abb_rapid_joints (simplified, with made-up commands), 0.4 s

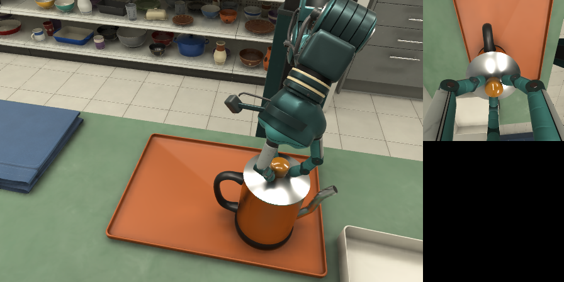R joints -15 27 102 -21 -96 -153, 537 84 202, -3 1 -100, -94 35 3, 35, tips 0 -26 151, 22 13 152, -22 13 152. Torso joints 769. Camera 903 120 605, -64 -30 -71, -45 89 3
MoveAbsJ [-14.9,27.1,102.3,-20.9,-96.3,-153.4], v10, fine, tool0;
g_MoveTo 34.7;
Set_thumb [0.0,-25.9,151.2];
Set_index [22.4,13.0,151.9];
Set_middle [-21.7,12.5,152.1];
Set_torso [769.3];

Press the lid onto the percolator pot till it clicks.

MoveAbsJ [-15.1,32.0,109.5,-21.9,-107.6,-157.7], v200, fine, tool0;
g_MoveTo 50.5;
Set_thumb [0.0,-35.0,152.6];
Set_index [31.0,18.0,152.3];
Set_middle [-31.1,17.8,152.3];
